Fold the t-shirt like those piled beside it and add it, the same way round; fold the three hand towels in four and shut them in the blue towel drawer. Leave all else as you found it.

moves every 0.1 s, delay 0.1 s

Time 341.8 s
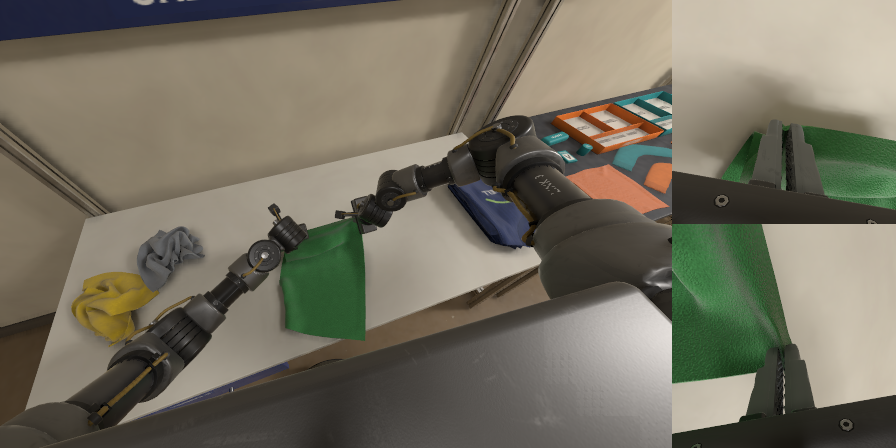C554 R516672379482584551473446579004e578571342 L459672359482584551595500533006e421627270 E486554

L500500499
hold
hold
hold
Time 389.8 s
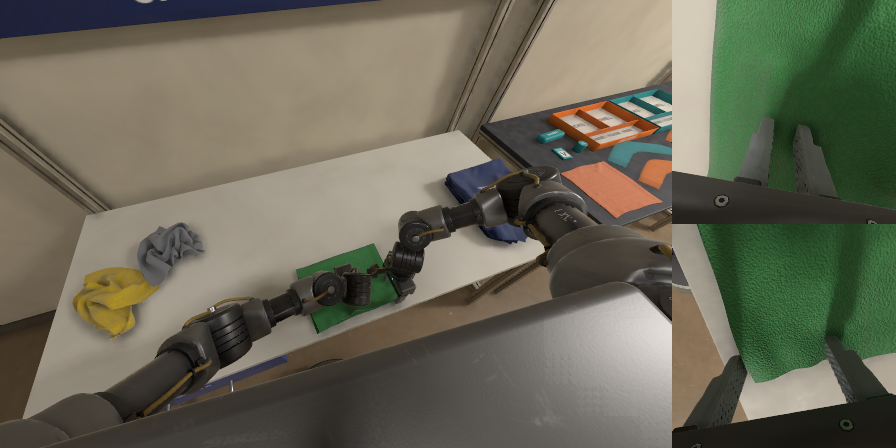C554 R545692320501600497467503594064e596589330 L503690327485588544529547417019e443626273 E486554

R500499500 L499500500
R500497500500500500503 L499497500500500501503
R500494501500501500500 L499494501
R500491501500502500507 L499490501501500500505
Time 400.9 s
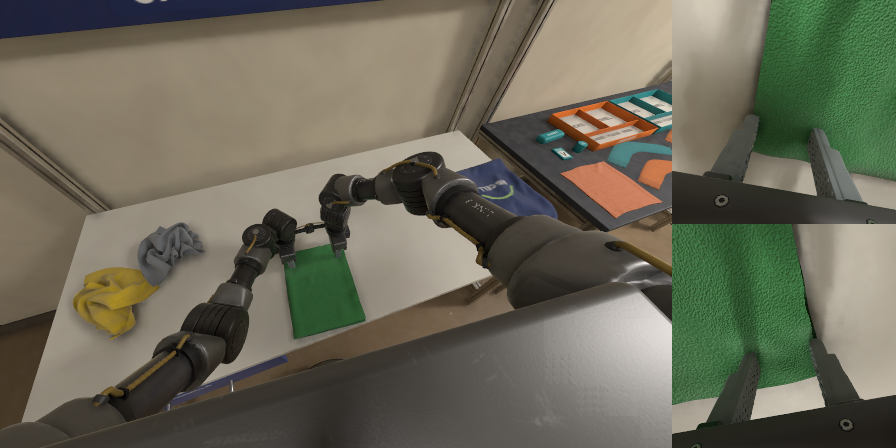C554 R499692359500600501475499597046e543586337 L459692348500600501525501403045e441625274 E486554

hold
R500502499500500500497 L500502499500500500497
R501502498 L500502498
R501502497 L501503497
L501503497500500500497
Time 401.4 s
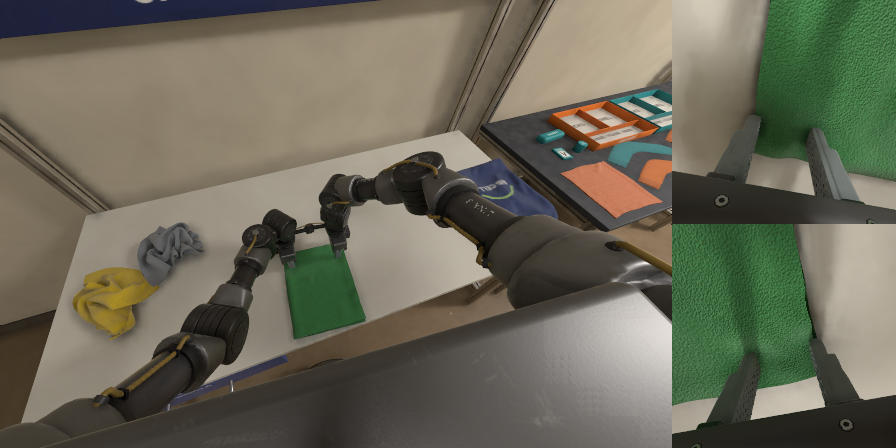C554 R499692358500600501475499597043e543586337 L459692347500600501525501403042e441626274 E486554

R501502497500500500497 L501502496
R501503496 L500502496500500500497
R501502497499500500497 L500503496
R501502497 L500503497499500500497
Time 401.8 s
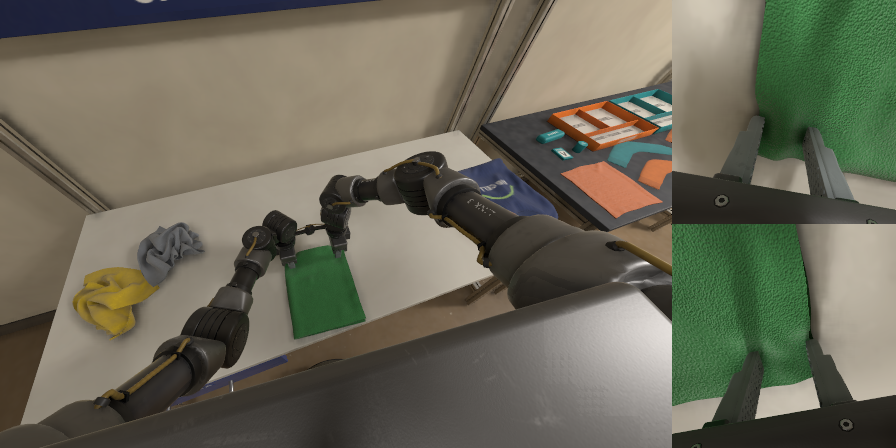C554 R499692357500600501475499597037e544586337 L460692346500600501525501403036e441626273 E486554

R501502497500500500497 L500502497
R501503496 L500502497499500500497
R502502497500500500497 L500502496
R502502496 L500503496500500500497
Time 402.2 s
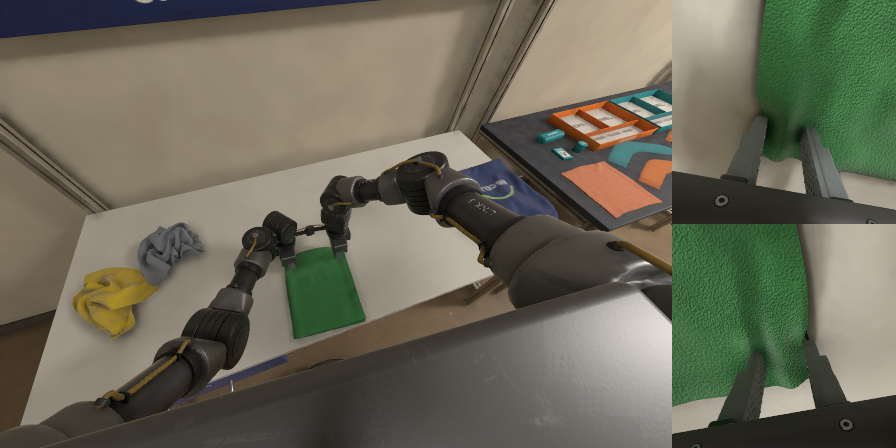C554 R499692356500600501475499597032e545586337 L460692345500600501525501403031e441627272 E486554

R502503497500500500497 L500503496
R501503497 L500503496500500500497
R501503497499500500497 L500502496
R502503496 L500502497499500500497
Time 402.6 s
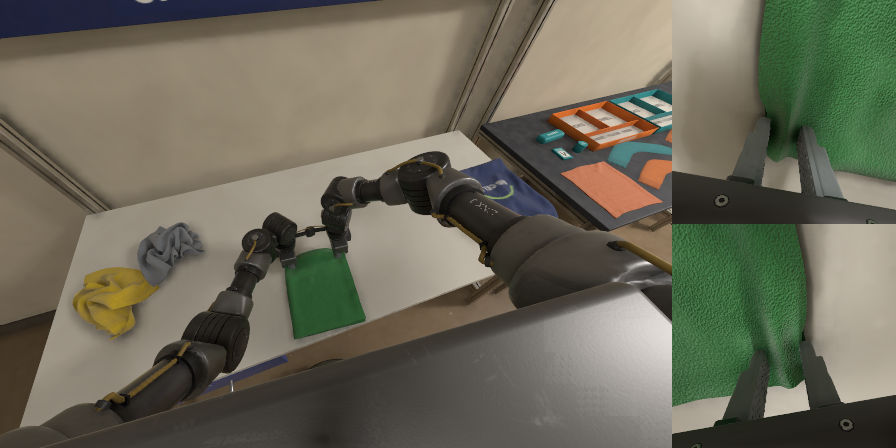C554 R499692355499600501475499597026e545586337 L460692344500600501525501403025e441628271 E486554

R502503497499500499497 L500503498
L500503499500500500497
R501503499500500500497
L500502499500500500497
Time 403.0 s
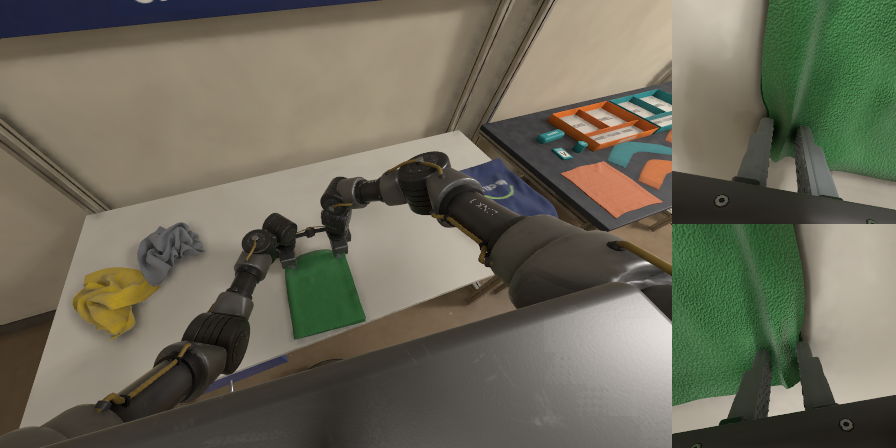C554 R500692355500600500475500597022e545586337 L460692344500600501525501403020e442628270 E486554

R501503500500500500497
L500503500499500500497
R501503500500500499497
L499502500500500500497
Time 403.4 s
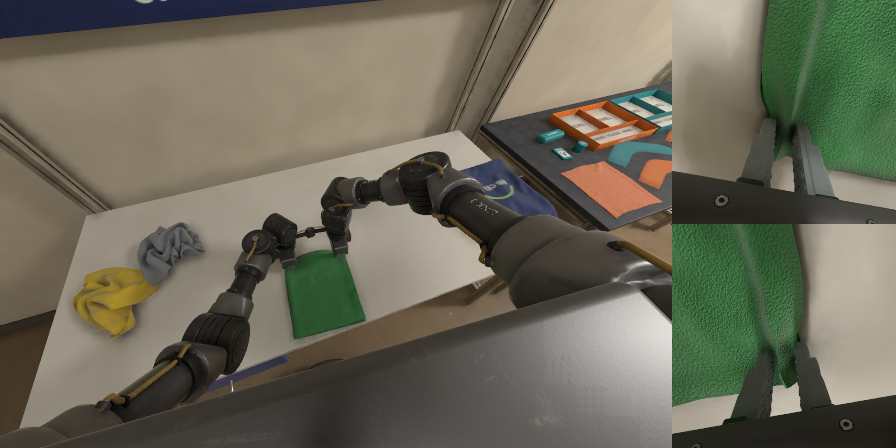C554 R500692355500600501475499597019e546586337 L460692344500600501525501403016e441628270 E486554

hold
L500503499500500500497
hold
R501503500499500500496 L499503499499500500497
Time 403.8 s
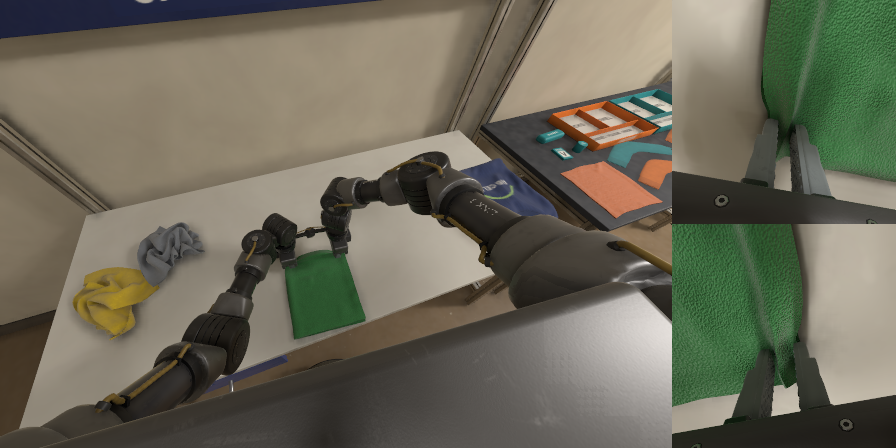C554 R500692355500600501475499597019e545586337 L460692344500600501525501403013e441628270 E486554

R501502500 L499502500
R501502499500500500496 L500502500499500500497
R501501499 L500501500
R501501499500500500496 L500501499500500501497
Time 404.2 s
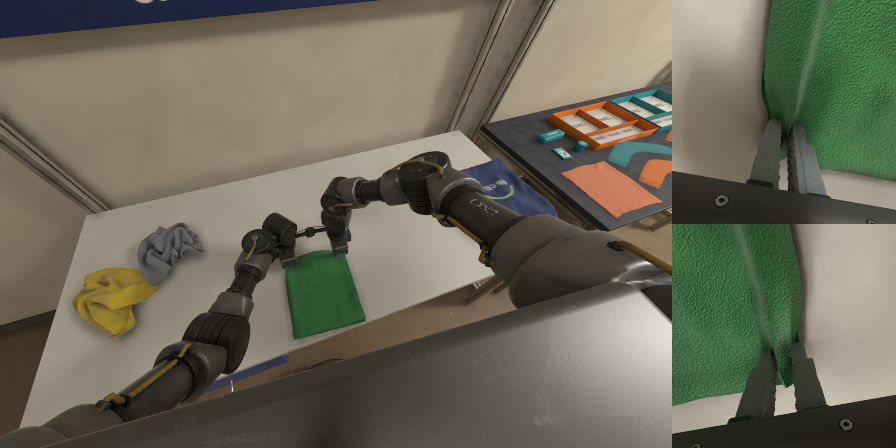C554 R500692355500600501475499597015e546586337 L460692344500600500525500403008e442628270 E486554

hold
R501502500499500500496
hold
hold
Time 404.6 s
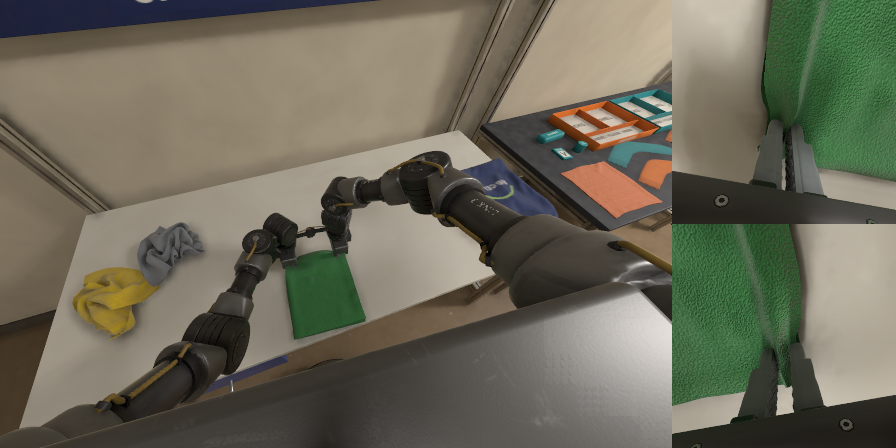C554 R500692355500600500475500597013e546586337 L460692344500600501525501403005e442628270 E486554

hold
R501502500500501500497e503507497
R501502500500501500497e507516494
R501502500500500500497e509522491
R501502499500500499497e508524489
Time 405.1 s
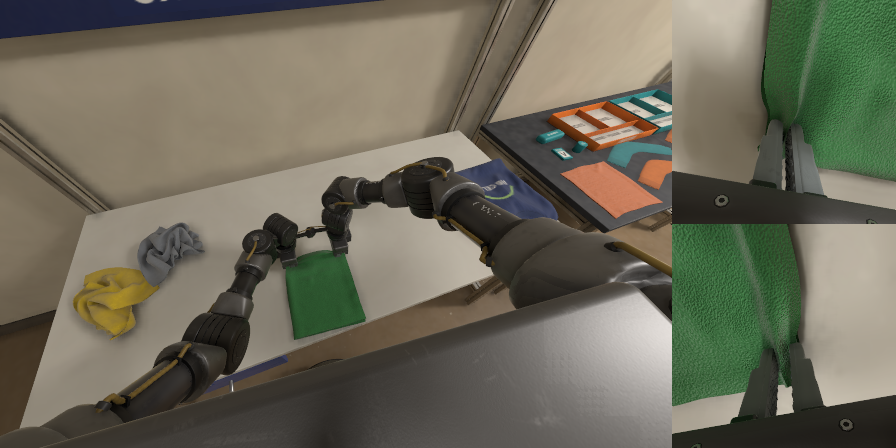C554 R500692355499600500475500597012e547589336 L460692344500600501525501403005e442628270 E486554

R501502499500500499497e506523488
R501502500500500500497e506523487
R501502500500500500500e505523486
R501502500500500500497e503523486
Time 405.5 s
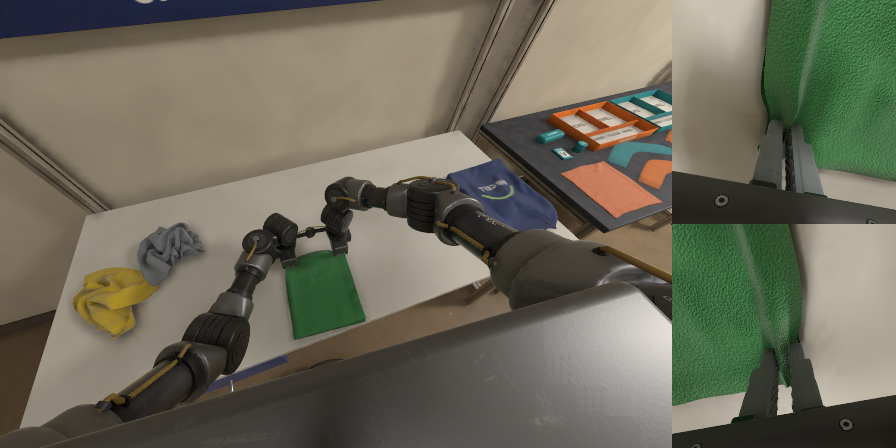C554 R500692354499600500475499597012e550597332 L460692344500600501525501403005e442628270 E486554

Re501522486
Re500521485
Re499520484
Re498520484
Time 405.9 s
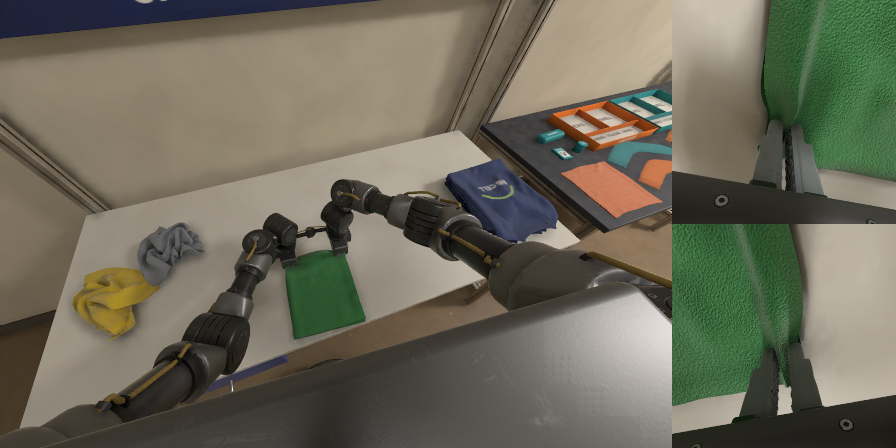C554 R500692354499600500475500597011e551605327 L460692344500600501525501403005e441628270 E486554

Re497519484
Re496519483
Re495518482
Re494518481
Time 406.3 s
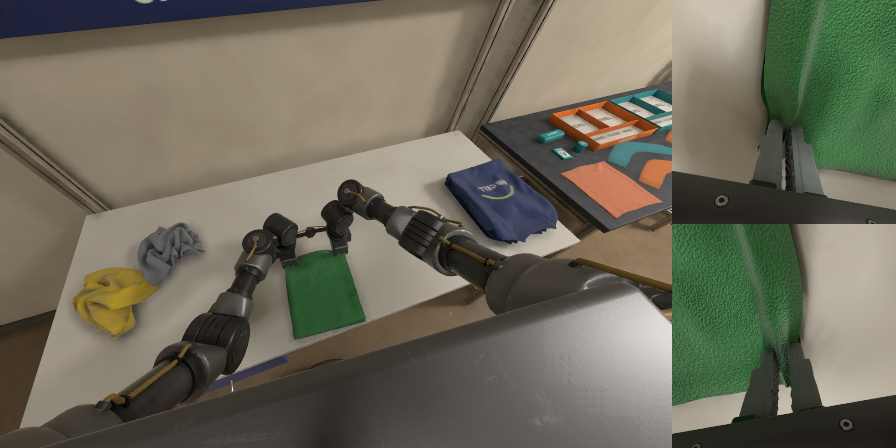C554 R500692354499600500475500597011e550612321 L460692344500600501525501403005e441628270 E486554

Re494518481
Re493517480
Re493517479
Re492516478
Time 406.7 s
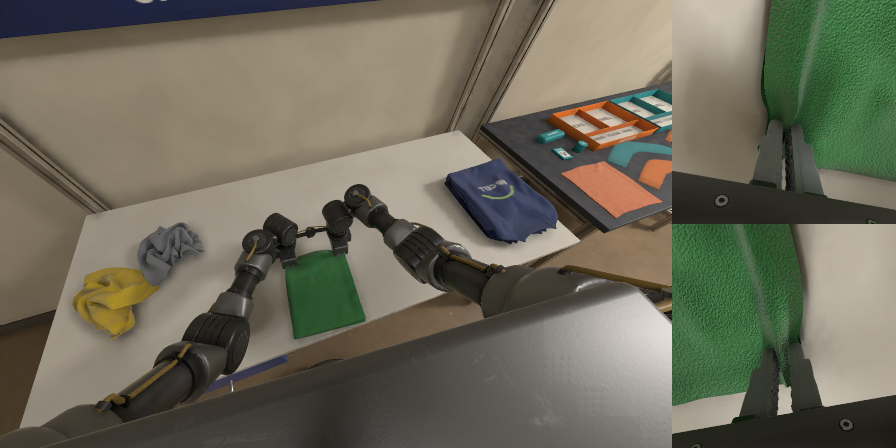C554 R500692355499600500475500597011e548619314 L460692344500600501525501403005e441628270 E486554

Re492516478
R501501500500500499497e493515478
R501501500501500500500e496512483 L499500500500500500500
R501499500502500500500 L499499500501500500500
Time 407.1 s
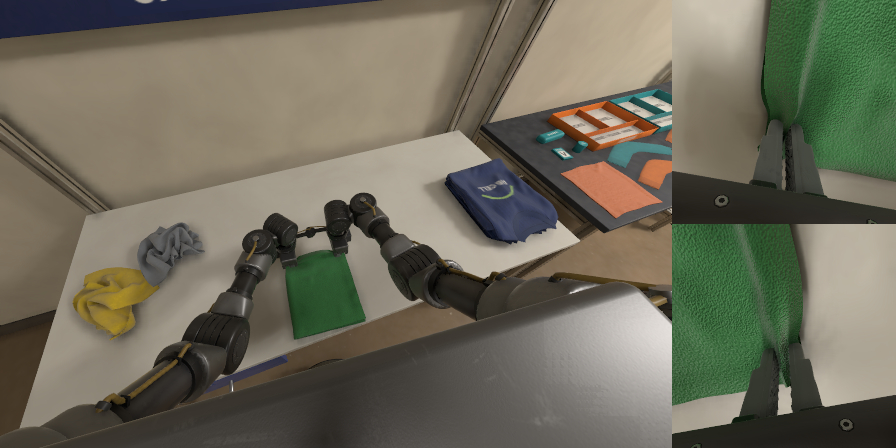C554 R500692354500600500475500597011e544624306 L460692344500600501525501403005e441628270 E486554

R501496500504500501500 L499496500504500501500
R501493500506500501500 L499492500506500501500
R501489498509500502500 L500489498508500502500
R501486496510500502500e508515475 L501486497510500502500
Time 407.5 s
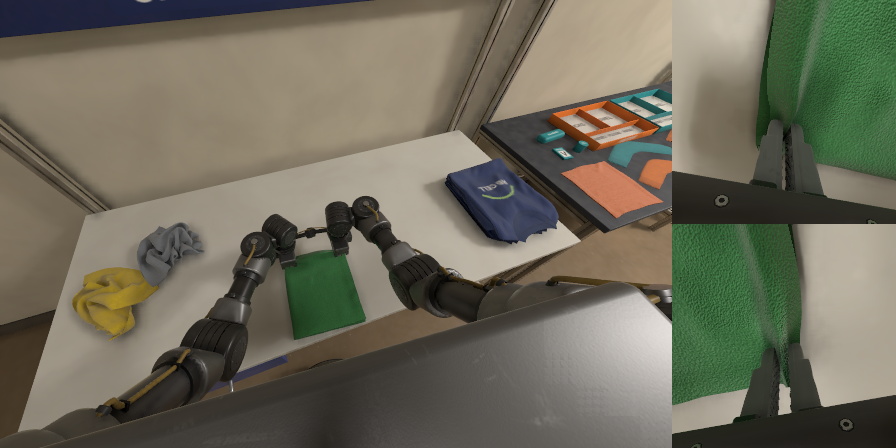C554 R500690354498600506475494597010e545627301 L460690343499600506525506403005e441630267 E486554

R502485494511500502497e510516472 L501485495511500503500
R503485493511500503500e514514475 L501484494511500503500
R503485492512500503500 L502485492511500503500
R503485490512500503500 L503485491512500503500
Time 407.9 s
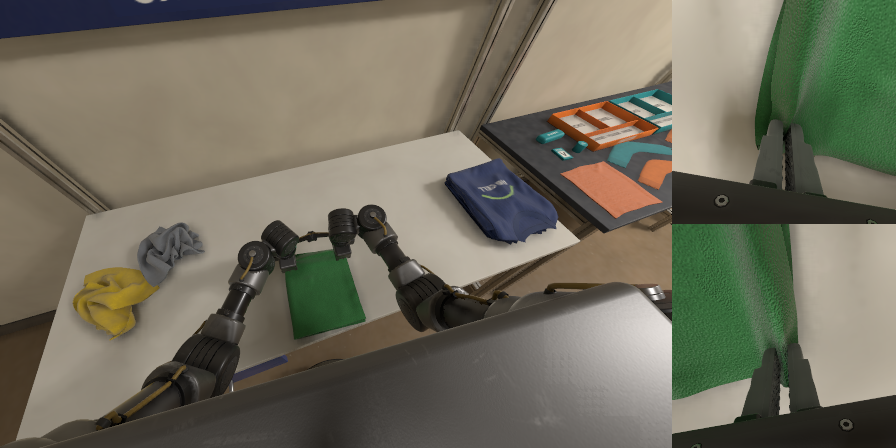C554 R501684352495598520475479595009e549633292 L461684342495598521524521405005e437634260 E486554

R503485488512501503500 L503486488512500503500
R504485484512500503500 L504485485512500503500
R505485480511500503500 L505485481511500502500
R505485478511500503500 L506486478511500502500
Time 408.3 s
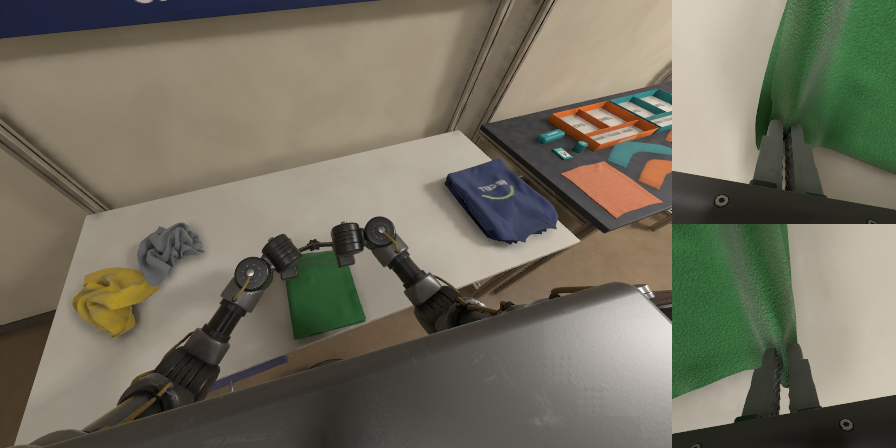C554 R502679347491593536477463590009e559637286 L462678337490593536523537410005e427636254 E486554

R505487476512500503500 L506487476512500503500
R505489475512499503500 L507490475511500503500
R506494475510499503500 L507494475510500502500
R506498476509500503500 L507497476509500502500
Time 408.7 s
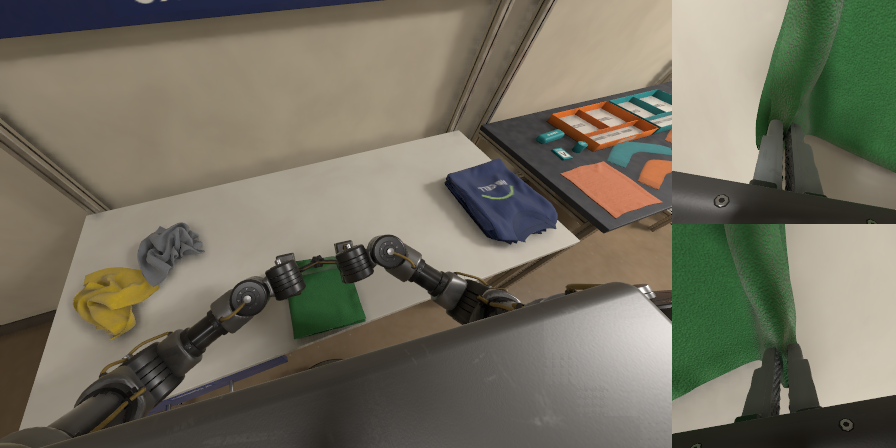C554 R504673337487586550478448583009e577634289 L465674327487586550521551417005e410633255 E486554

R507502476508500503500e514456563 L506501477509500502500
R508505476508500502500e496458560 L506504476508500502500
R508507476508500502500e480466548 L506507475508500502500
R508510474509500502500e472477533 L507509473509500503500
